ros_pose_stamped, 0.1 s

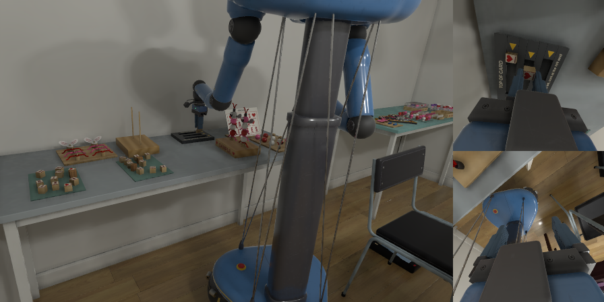R 220 -216 93, 0 0 -100, 0 -100 0, 94. L 595 306 66, -1 0 -100, -94 -34 1, 23. Base. Camera -1032 519 512, 92 -22 -34, -21 -98 6
right_pose: {position: {x: 0.2197, y: -0.2156, z: 0.0927}, orientation: {x: -1.000, y: 0.000, z: -0.001, w: 0.001}}
right_gripper: {position: 0.0940}
left_pose: {position: {x: 0.5951, y: 0.3061, z: 0.0662}, orientation: {x: 0.820, y: -0.573, z: -0.002, w: 0.002}}
left_gripper: {position: 0.0231}
base: {forward: 0.0000, left: 0.0000, turn_left: 0.000}

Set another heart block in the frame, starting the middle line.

right_pose: {position: {x: 0.2196, y: -0.2155, z: 0.0927}, orientation: {x: -1.000, y: 0.000, z: -0.001, w: 0.001}}
left_pose: {position: {x: 0.5960, y: 0.3067, z: 0.0627}, orientation: {x: 0.818, y: -0.575, z: -0.004, w: 0.002}}
left_gripper: {position: 0.0172}
base: {forward: 0.0000, left: -0.0001, turn_left: 0.000}
